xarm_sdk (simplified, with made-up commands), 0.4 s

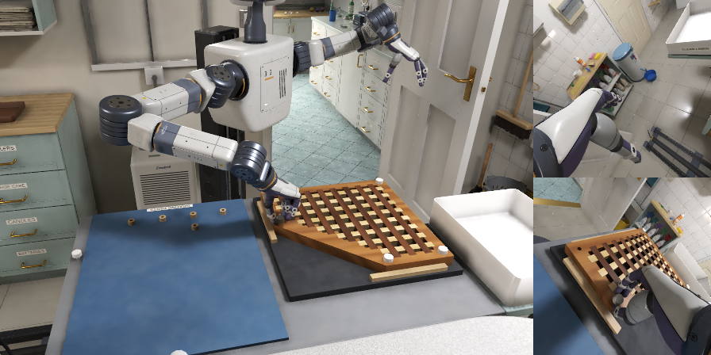R 395 -358 62, 0 -1 -100, 33 94 -1, 22, tips 14 28 124, 24 66 126, 6 66 125, -10 42 56, -22 42 51. L 451 299 279, 0 0 -100, -96 -30 0, 96, tips 15 12 123, 21 -106 124, 4 -106 125, -13 -107 122, -28 -104 102. Base. Camera 921 -1163 700, -51 72 -48, 81 58 1
right.set_servo_cartesian([395.1, -358.5, 62.2, -179.4, 0.3, 160.6])
right.set_gripper_position(197)
right.move_thumb(14.4, 28.5, 124.3)
right.move_index(24.0, 65.7, 125.5)
right.move_middle(6.0, 65.8, 125.1)
right.move_ring(-10.0, 42.4, 56.3)
right.move_little(-21.8, 41.6, 51.2)
left.set_servo_cartesian([450.6, 299.2, 278.8, -179.9, -0.1, -72.8])
left.set_gripper_position(850)
left.move_thumb(15.1, 12.0, 123.1)
left.move_index(21.1, -105.7, 124.2)
left.move_middle(4.0, -106.2, 125.3)
left.move_ring(-12.5, -106.9, 121.6)
left.move_little(-28.1, -104.4, 102.2)
base.move(0.0, 0.0, 0.0)

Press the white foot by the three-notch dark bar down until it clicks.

right.set_servo_cartesian([395.1, -358.5, 65.2, -179.4, 0.3, 160.6])
right.set_gripper_position(275)
right.move_thumb(14.4, 23.5, 124.2)
right.move_index(24.0, 69.7, 125.5)
right.move_middle(6.0, 70.3, 125.3)
right.move_ring(-9.9, 40.7, 63.8)
right.move_little(-21.7, 39.7, 55.2)
left.set_servo_cartesian([450.5, 299.3, 278.8, -179.9, -0.1, -72.8])
base.move(0.0, 0.1, 0.0)
